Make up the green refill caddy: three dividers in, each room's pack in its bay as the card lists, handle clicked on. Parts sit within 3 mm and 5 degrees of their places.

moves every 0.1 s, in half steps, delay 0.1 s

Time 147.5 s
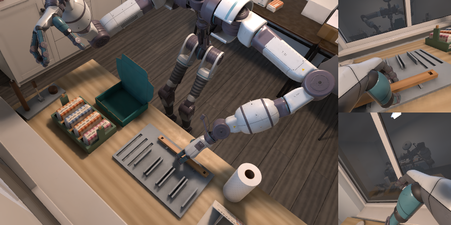C554 R428661421556556439433487427119t521486652i530630654m506630655e430731536 L554798398471595515563507577031t522468653i534417655m509416654e681688431

Lt500496500i500498500m500504500
Lt500496500m500504500
Lt500496500m500499500
Lt500496499i499503499m500502499
Lt501490497i499506499m500505498
L500496500t501486496i499509498m499509497
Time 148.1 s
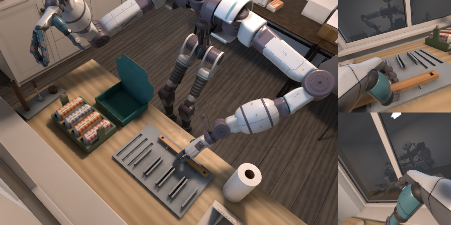C554 R428661421556556439433487427119t521486652i530630654m506630655e430731536 L554798398471595515563507577025t522463653i534417655m509419655e681688431

L500476500
L500456500t501486496m499509497
L498446501
L498448501
L500468500
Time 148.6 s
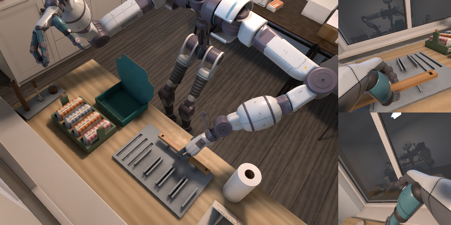C554 R428661421556556439433487427119t521486652i530630654m506630655e430731536 L554791398471595515563507578021t522462653i533420654m509421654e684686433

L500488500
hold
hold
hold
hold
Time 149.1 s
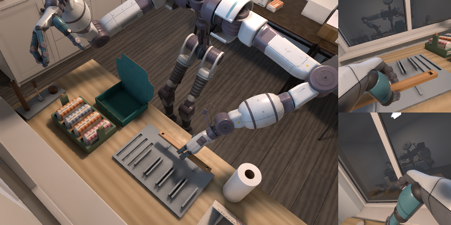C554 R428661421556556439433487427119t521486652i530630654m506630655e430731536 L554786398471595515563507577021t522462653i533420654m509421654e685686435

L481492506
L457486513
L429478521
L414472527
L403466531e433504450
